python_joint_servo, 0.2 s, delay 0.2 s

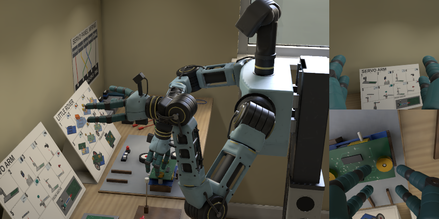R joints 76 21 -94 108 64 -88 12, 407 -15 95, 19 -4 -98, 22 98 0, 36, tips 19 -26 131, 19 26 131, -19 26 131, -19 -26 131. L joints 24 29 38 136 58 -86 88, 470 373 485, 98 -19 -7, -19 -98 3, 112, tips 19 66 131, 19 -66 131, -19 -66 131, -19 66 131. Torso joints 678. Base. Camera 81 1598 980, 17 -91 -37, -98 -18 0
right.servo_j([1.328, 0.368, -1.637, 1.892, 1.117, -1.536, 0.201])
right.gripper.move(0.036)
right.move_thumb(0.019, -0.026, 0.131)
right.move_index(0.019, 0.026, 0.131)
right.move_middle(-0.019, 0.026, 0.131)
right.move_ring(-0.019, -0.026, 0.131)
left.servo_j([0.424, 0.509, 0.668, 2.369, 1.013, -1.492, 1.543])
left.gripper.move(0.112)
left.move_thumb(0.019, 0.066, 0.131)
left.move_index(0.019, -0.066, 0.131)
left.move_middle(-0.019, -0.066, 0.131)
left.move_ring(-0.019, 0.066, 0.131)
torso.move(0.678)
base.move(0.000, 0.000, 0.000)

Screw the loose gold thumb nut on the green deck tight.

right.servo_j([1.305, 0.360, -1.657, 1.873, 1.088, -1.514, 0.202])
right.gripper.move(0.007)
right.move_thumb(0.019, -0.013, 0.131)
right.move_index(0.019, 0.014, 0.131)
right.move_middle(-0.019, 0.014, 0.131)
right.move_ring(-0.019, -0.014, 0.131)
